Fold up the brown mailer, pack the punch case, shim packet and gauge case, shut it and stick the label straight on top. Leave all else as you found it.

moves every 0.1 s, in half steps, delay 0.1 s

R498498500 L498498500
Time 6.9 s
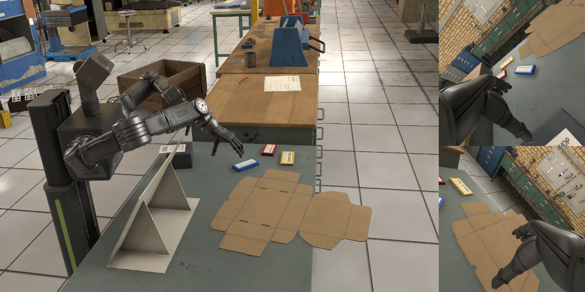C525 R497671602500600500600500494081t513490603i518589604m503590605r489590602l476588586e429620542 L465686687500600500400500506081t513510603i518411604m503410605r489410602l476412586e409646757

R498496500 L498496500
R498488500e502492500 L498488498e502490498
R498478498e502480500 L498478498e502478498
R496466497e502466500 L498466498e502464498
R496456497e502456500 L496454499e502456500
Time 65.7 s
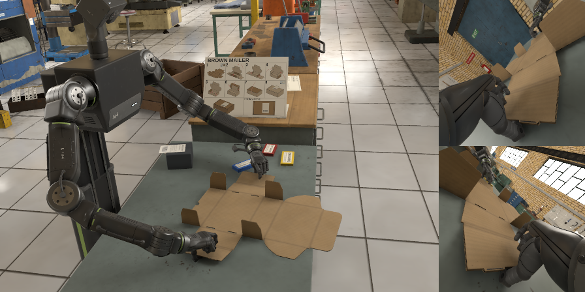C525 R478719525532593520579463548029t513511590i513568591m505537563r492534556l482533550e381656515 L527719636507593464482537591029t512489591i513432592m505463562r492467555l482467550e459656696

R504448513 L492448486
R505434517 L489434484
R508422526 L486422475e504468537
R511422532 L483422471e508468534
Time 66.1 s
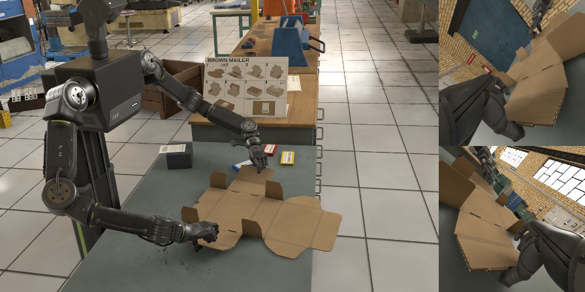C525 R480710528532593519579463548029t513511590i513568591m505537563r492534556l482533550e380652511 L525710633507593464482537591029t513490591i513432592m505463562r492467555l482467550e459653701

R508442526 L488442478t501499499e508476522
Le505490509
hold
hold
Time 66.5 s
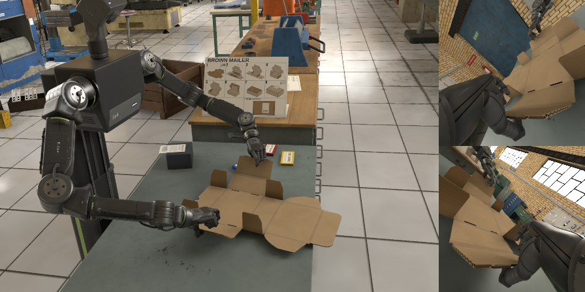C525 R481701532532593519579463548029t513511590i513568591m505537563r492534556l482533550e379646506 L524701629507593464482537591028t513489590i513432592m505463562r492467555l482467550e460649706

hold
R503494517 L495494493
R509490532 L492490488498502500500
R511484541 L487484480
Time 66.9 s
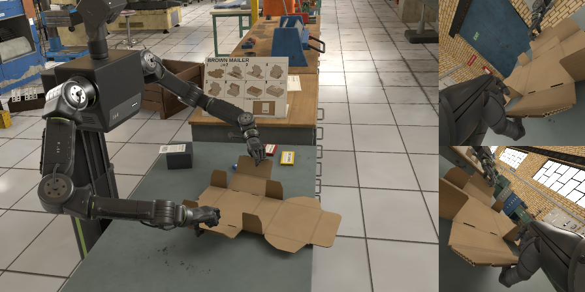C525 R481701533532593520579462548029t513511590i513568591m505537563r492534556l482533550e379646506 L523701629507593463482537591028t513488590i513432592m505463562r492467555l482467550e460649706

R514480539 L484480473t500501500
R512476535 L483478469500500500500
R511476530t501501500 L485478469
R506484521 L489484480
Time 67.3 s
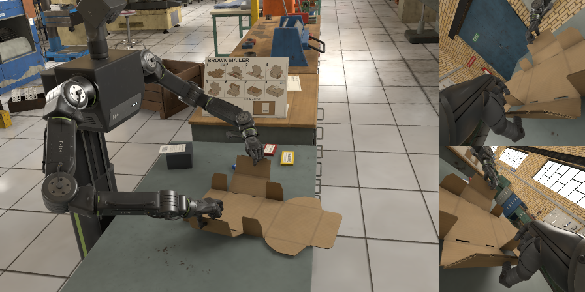C525 R484697540532593520579463548029t512510591i513568591m505537563r492534556l482533550e382646506 L521697624507593463483538591029t512490591i513432592m505463562r492466555l482467550e460648706

L494490489
Rt502501500
Lt502498500
hold
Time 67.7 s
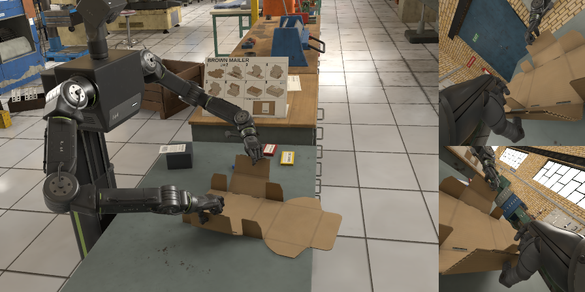C525 R485696542532593519579463548029t512511591i513568591m505537563r492534556l482533550e383645505 L520696622507593463483538591030t512490591i513432592m505463562r492466556l482467550e461647706

R500498502 L498498498t503498499
R502490511 L496490489
R507482517 L492482478t503498499
R510478522500502500500 L488478474t503498499
R508480524t502501499 L486480473
